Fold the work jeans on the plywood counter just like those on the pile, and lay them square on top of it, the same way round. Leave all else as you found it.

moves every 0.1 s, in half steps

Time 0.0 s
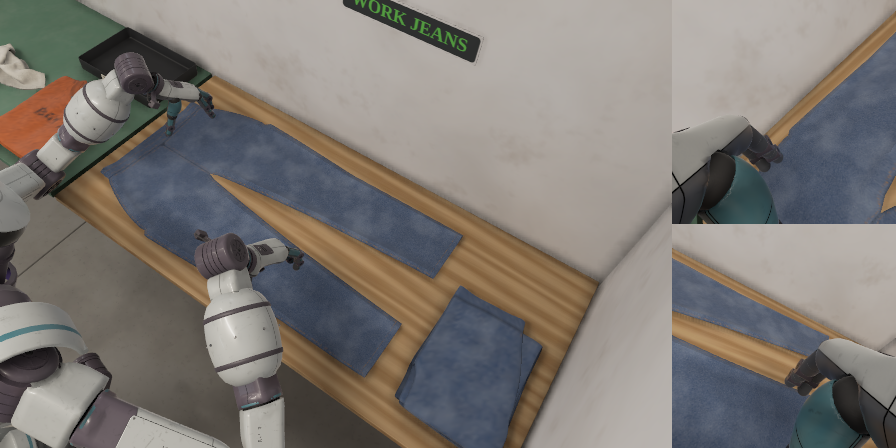C554 R466795426500600500578500562119t521486652i530630654m506630655e473782304 L396799561501600501421501438119t521513652i530370654m506370654e290814516

hold
B501498502
B504493507
B508487515
B512480523
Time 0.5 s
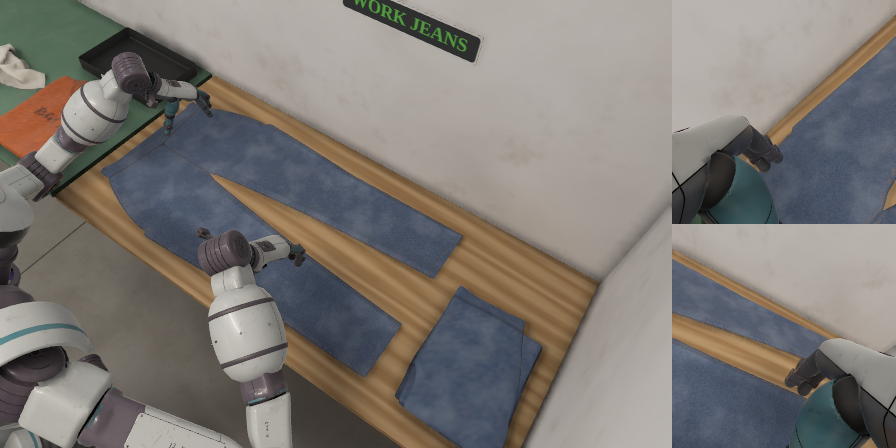C554 R468795428500600500576499564119t521486652i530630654m506630655e477782306 L394799561501600501423501436119t521513652i530370654m506370654e289814514

B516474529
B519470533
B520468536
B521466538
B521466539
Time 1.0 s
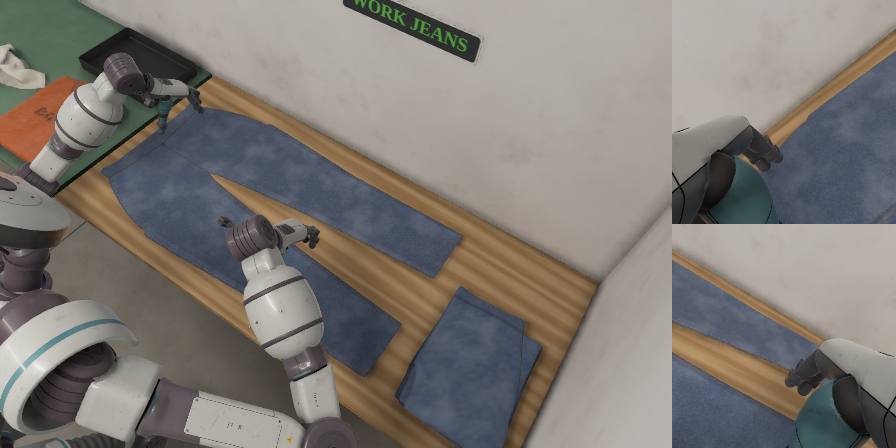C554 R477795441500600500568500574119t521486652i530630654m506630655e501782320 L387799564501600501432501427119t521513652i530370654m506370654e289814504

B521467538
B519470534
B517473530
B513478524
B509484518
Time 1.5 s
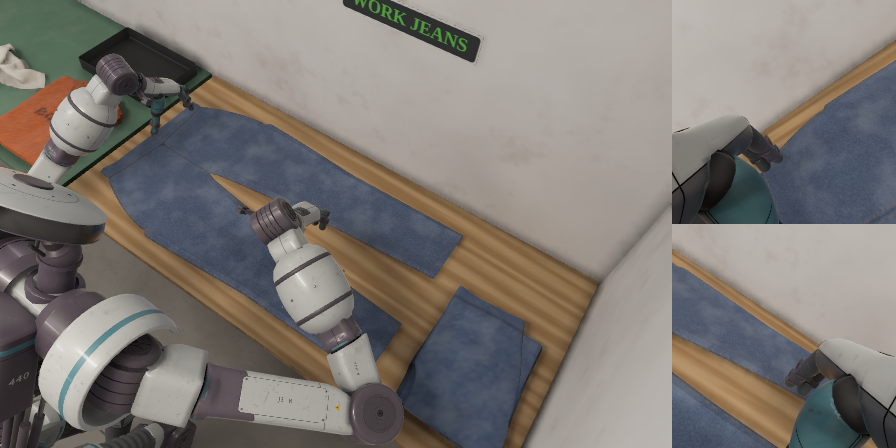C554 R485796454500600500559500581119t521486652i530630654m506630655e523782337 L381800565500600501441501419119t521513652i530370654m506370654e290814494

B505491510
hold
hold
hold
hold
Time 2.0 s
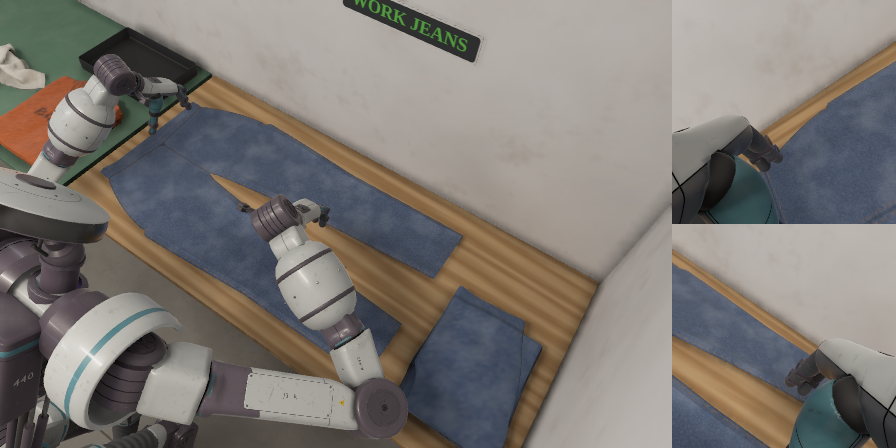C554 R484795455500600500558500582119t521486652i530630654m506630655e525782340 L380799565501600501442501419119t521513652i530370654m506370654e290814492

hold
R514502491500506500500
R527502480501512498500
R536502474501516496500
R540502470501518496500
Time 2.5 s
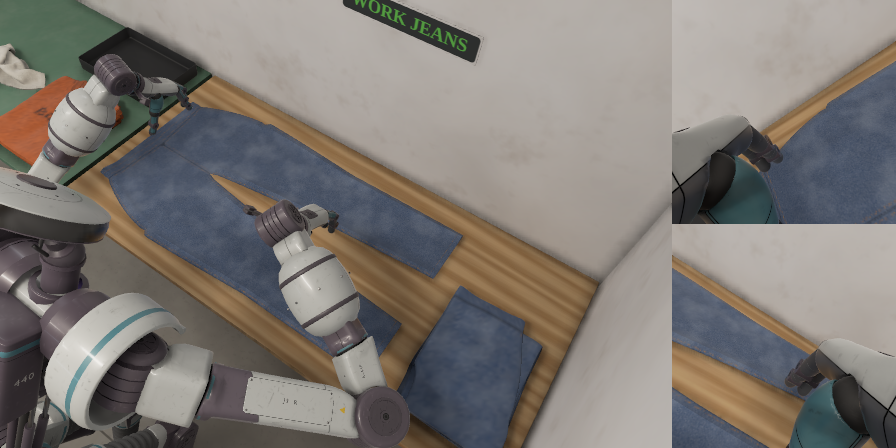C554 R491796451502600501565498576119t521486652i530630654m506630655e526780335 L380799565501600501442501419119t521513652i530370654m506370654e290814492

R544504468501520496500
R546504464501522496500
R550504459501524496500
R554504457501526496500
R555506456502526494500
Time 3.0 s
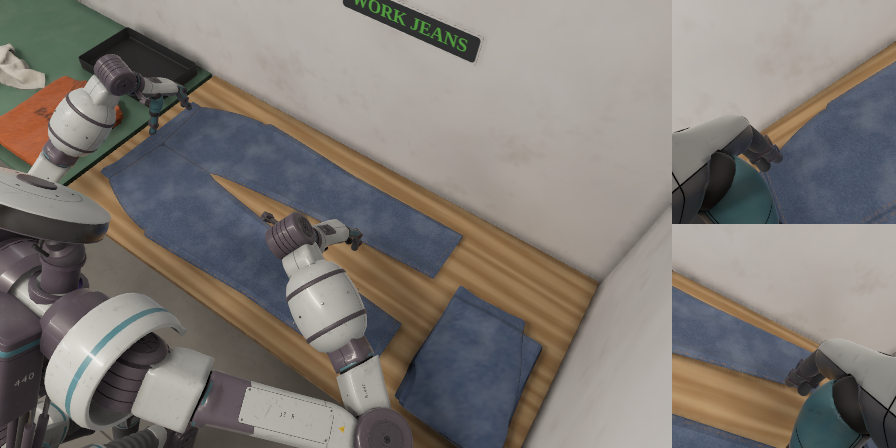C554 R504797441505600502580495560119t521486652i530630654m506630655e526776323 L380799565501600501442501419119t521513652i530370654m506370654e290814492

R555508451502528494500
R557506450502528494500
R556506447499528494500
R556506444500530493500
R557510443500530493500
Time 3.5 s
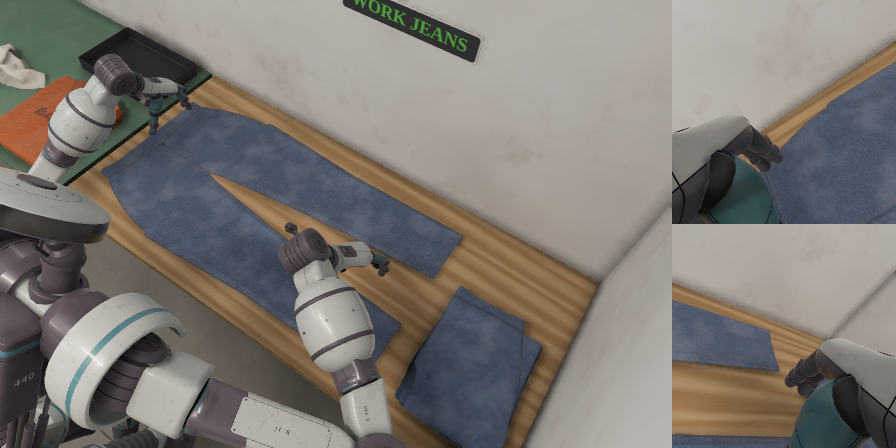C554 R519799426511599501592490537119t521486652i530630654m506630655e524769309 L380799565501600501442501419119t521513652i530370654m506370654e290814492

R555510441502530494500
R552510439502530494500
R548508438500530493500
R546510437499530494500
R543510438501528496500
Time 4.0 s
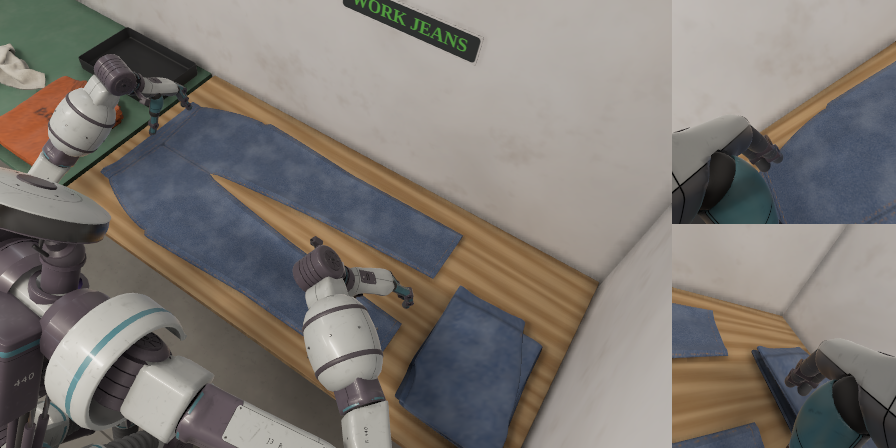C554 R533802410515599499598485510119t521486652i530630654m506630655e521760296 L380799565501600501442501419119t521513652i530370654m506370654e290814492

R539512437501528496500
R533512438500528493500
R529512437499526494500
R524512441501524496500
R520512443501522496500
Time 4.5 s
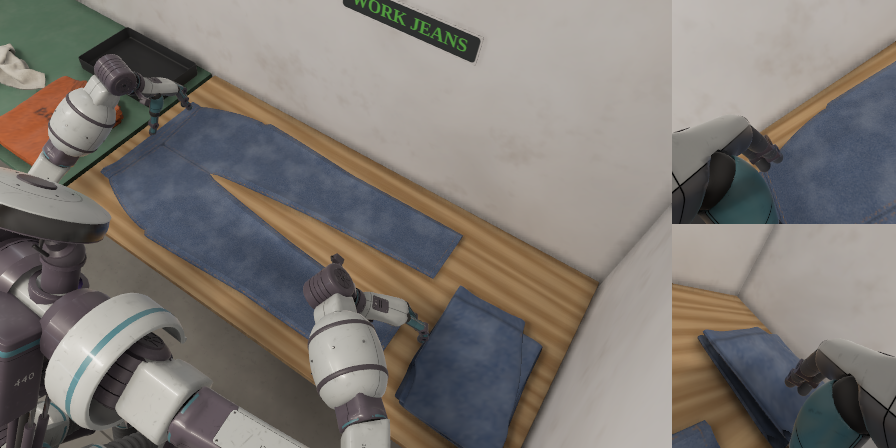C554 R541805394519598496597480486119t521486652i530630654m506630655e518749286 L380799565501600501442501419119t521513652i530370654m506370654e290814492

R515510446501520496500
R511510451501520496500
R508510456500518497500
R504508464498514499500
R504504478498508499500
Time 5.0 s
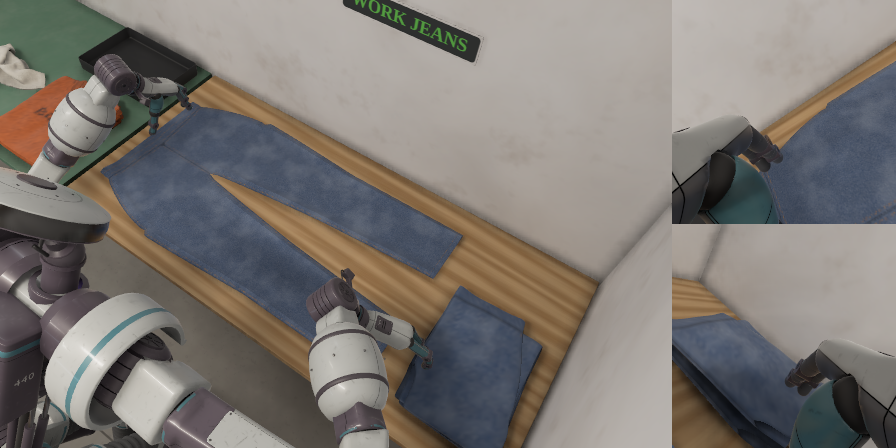C554 R544807382521598494593478471119t521486652i530630654m506630655e515740280 L380799565500600501442501419119t521513652i530370654m506370654e290814492

hold
hold
hold
R498502493494498501500
R497502488487494501500
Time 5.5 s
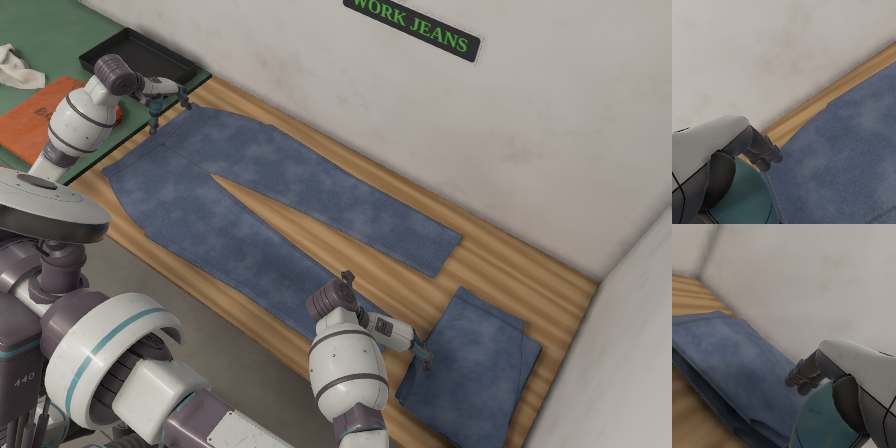C554 R544808380521597491593477473119t521486652i530630654m506630655e515740280 L380799565500600501442501419119t521513652i530370654m506370654e290814492

R495502484483490503500
R496504482480488503500
R495504479479488502500
R495506476476486502500
R495506474476486502500
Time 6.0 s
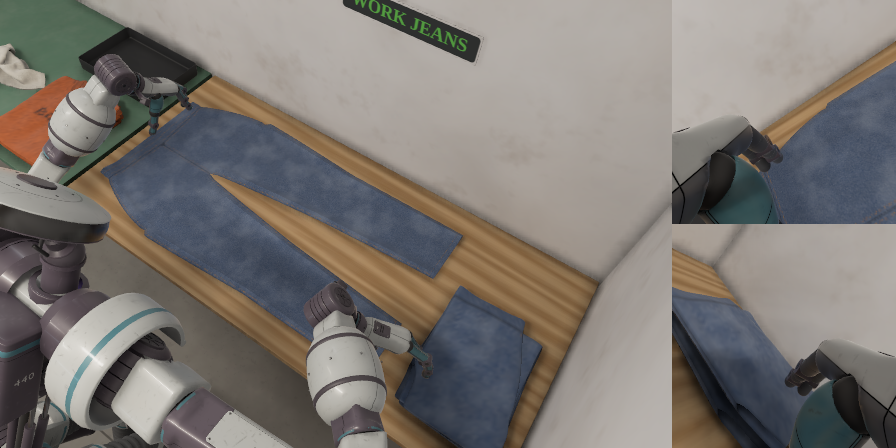C554 R543809374521594475596475488119t521486652i530630654m506630655e514739279 L380799565500600501442501419119t521513652i530370654m506370654e290814492

R493506472475486504500
R493504472473484503500
R493506472470484503500
R493508472470484503500
R492508470472482504500
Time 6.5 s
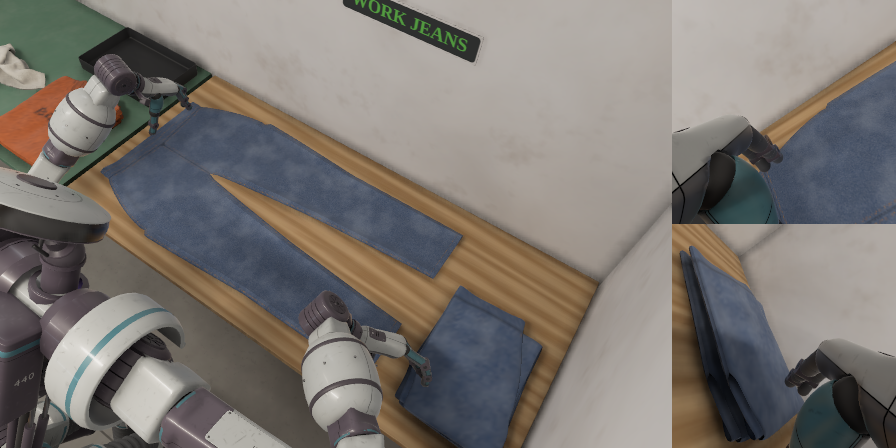C554 R541810366524586455597477509119t521486652i530630654m506630655e513737278 L380799565500600501442501419119t521513652i530370654m506370654e290814492

R491508468472482504500
R491506468470484503500
R492508470470484503500
R494508471470484503500
R491508471472484504500
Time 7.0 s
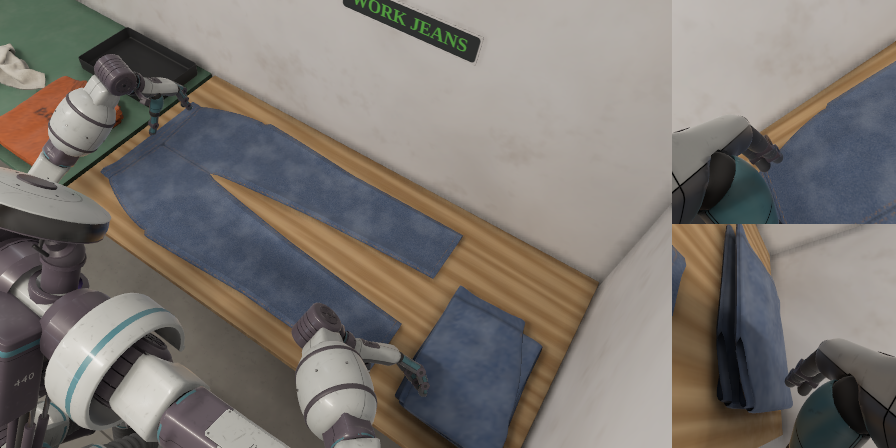C554 R539811357530572437595485529119t521486652i530630654m506630655e512733277 L380799565500600501442501419119t521513652i530370654m506370654e290814492

R491508471472484504500
R493506472475486504500
R492508474478486503500
R493506475479488502500
R494506478479488502500
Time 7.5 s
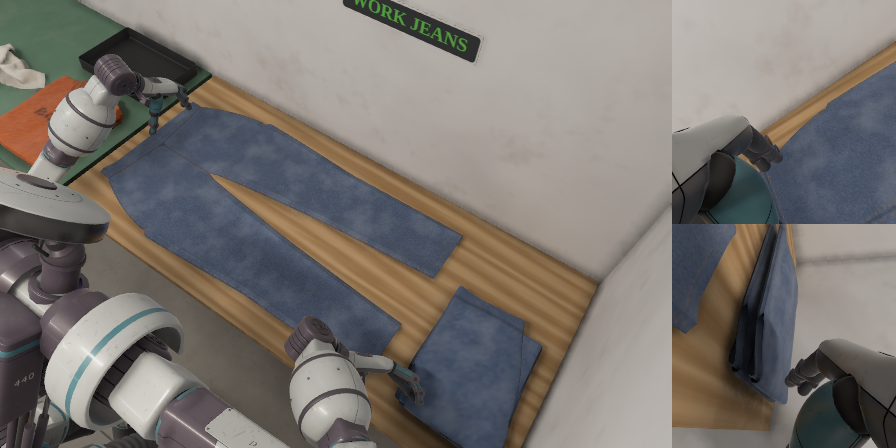C554 R537812349538558427590496543119t521486652i530630654m506630655e512729276 L380799565500600501442501419119t521513652i530370654m506370654e290814492

R496506482483490503500
R496504485486492502500
R497502490492496501500e498500496
Re498508496
hold
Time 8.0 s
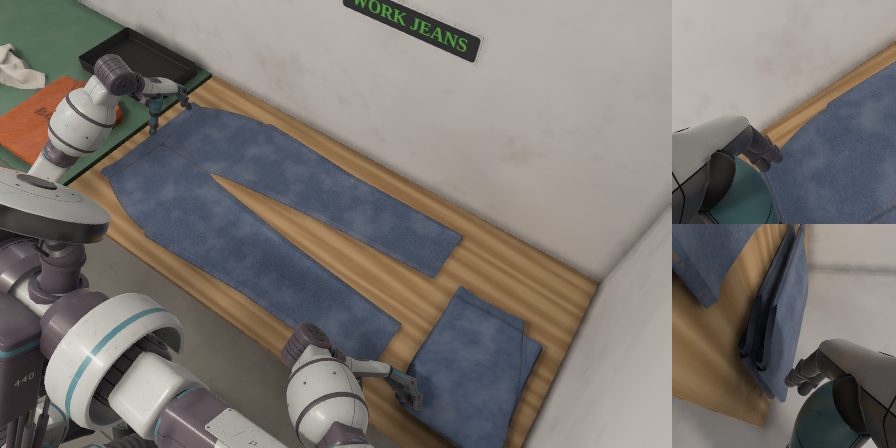C554 R537813347541552425588501548119t521486652i530630654m506630655e511729276 L380799565500600501442501419119t521513652i530370654m506370654e290814492

hold
R501486526505498504500t500501501i500499501m500498500 L502504511t500499500i500501500m500502500
R502470548511494505500t500505501i500495501m500495500 L503508522t500495501i500505501m500505500
R502462561515494506500t500508501i500492501m500492500 L502512531t500492501i500508501m500508500
R502464561515494506500t500511501i500491500m500490500 L502512534t500490501i500510501m500510500
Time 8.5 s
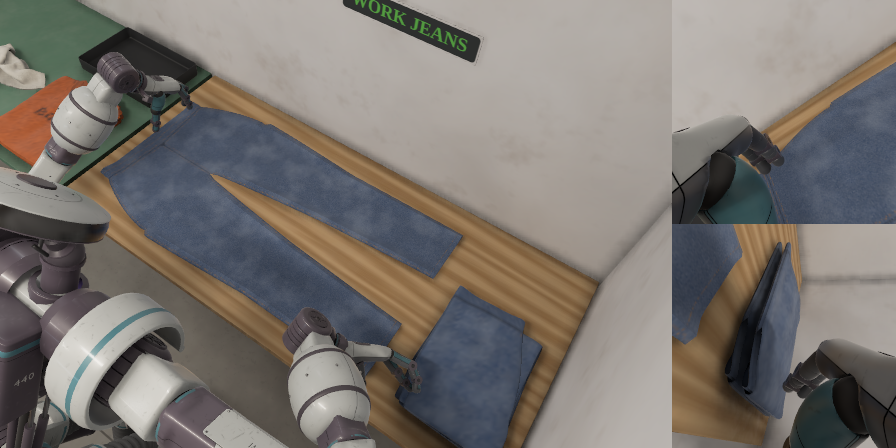C554 R537807357541559431586500551110t521491653i530619657m506624654e512730276 L381801570500600500442500419110t522507653i530377655m506376654e292814493

R502464561514494508500t500512501i500495499m500489500 L504512538t500489500i500510500m500511500
R502464558514492508500i500497498m500489500 L506514542t500489500i500510500m500511500
R503466557514492508500t500504499i500496499m500489500 L507516545t500489500i500510500m500511500
R502466558515494506500t500501498i500493499m500489500 L506516546t500489500i500510500m500511500
R502466561515494506500t500504499i500490500m500489500 L506516549t500489500i500511500m500511500
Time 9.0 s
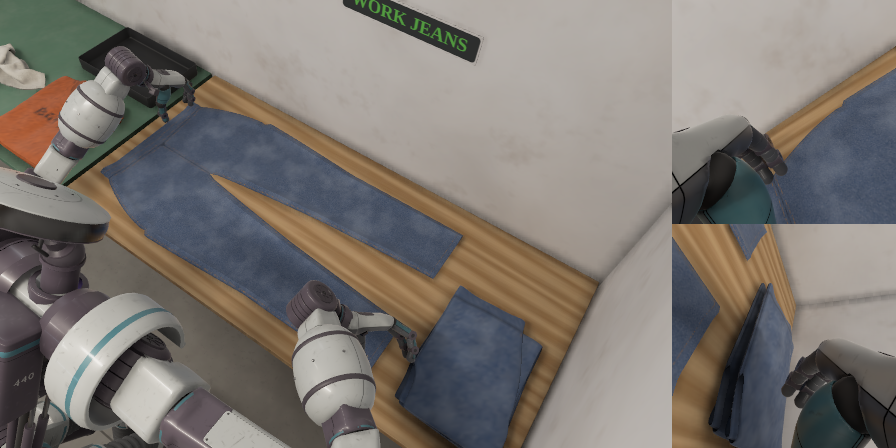C554 R537798373541570442583499556086t522503654i530611655m506607654e514736278 L382805582500600500442500419077t522490653i530394655m506393654e295812496

R503464560515494506500t500508500i500490500m500490500 L505518551t500495500i500504500m500506500
R503464560514494508500t500510500i500489500m500495500 L505518551t500492500i500504500
R502466558514494508500t500511500i500495500m500496500 L506516549t500501500i500501500m500501500
R502466558515492506500t500509500i500495500 L506516549500498500500t500498500i500504500m500504500
R503466560515492506500i500495500m500496500 L506516546t500495500i500504500m500503500
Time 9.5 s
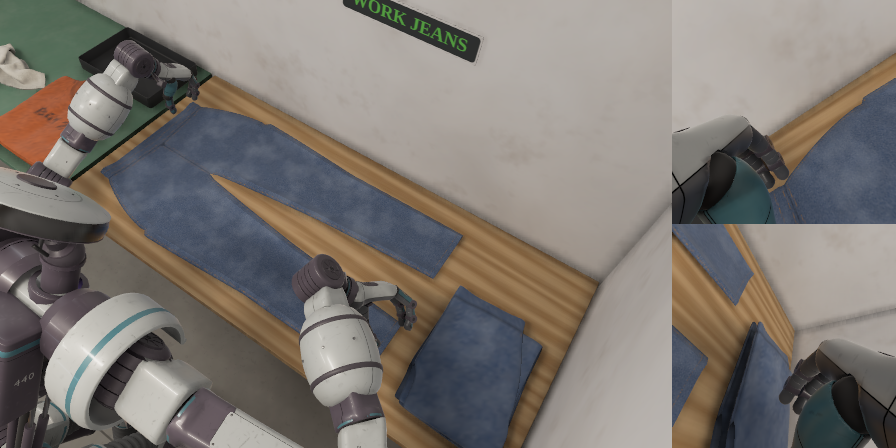C554 R538789390539580454579497561062t522516653i530599655m506598655e517746284 L384810595500600499442499418065t522485653i530400655m506400655e301809500

R503466560515494506500t500499500i500499500m500499500 L505516544t501480498i500512499m500507499
R503466560515494506500t500501500i501500500m500501500 L506516542t500499500i500501500m500501500
R503466560514494508500i500501500 L505514541
R503466560514494508500m500501500 L503512537i500495500
R503466560515492506500 L504510532
